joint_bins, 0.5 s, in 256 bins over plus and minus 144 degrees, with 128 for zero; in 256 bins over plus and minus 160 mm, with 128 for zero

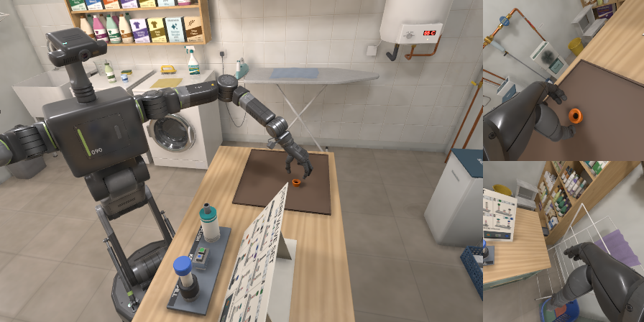R joints 112 43 -70 78 -103 97 -147, 544 -268 1319, 0 0 -100, 100 0 0, 96, tips 15 -12 123, 21 106 124, 4 106 125, -13 107 122, -28 104 102. L joints 91 86 -112 81 75 -35 30, 433 630 922, 0 0 -100, -91 -41 0, 55, tips 15 -12 124, 24 -82 125, 6 -82 126, -10 -40 66, -22 -39 60. Torso joints 349. Base. Camera 1071 -82 1654, -68 46 -57, 59 80 -6

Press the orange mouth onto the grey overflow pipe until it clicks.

128 128 128 128 128 128 128 255 128 128 128 128 128 128 128 128 128 128 128 128 128 128 128 123 126 126 125 127 134 131 125 128 128 128 128 129 127 128 128 127 128 128 129 129 128 128 128 128 128 128
